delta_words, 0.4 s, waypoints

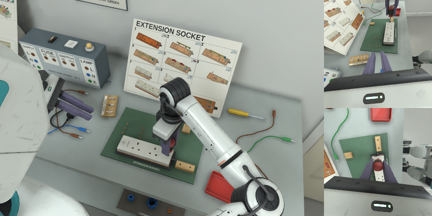R 46 723 422, 0 100 0, -56 0 -83, 35. L -236 717 547, 76 64 -4, -6 0 -100, 20. Camera 821, 2 78 63, 100 -3 0

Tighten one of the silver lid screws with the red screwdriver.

R up 11 ccw 17 close 10 L right 0
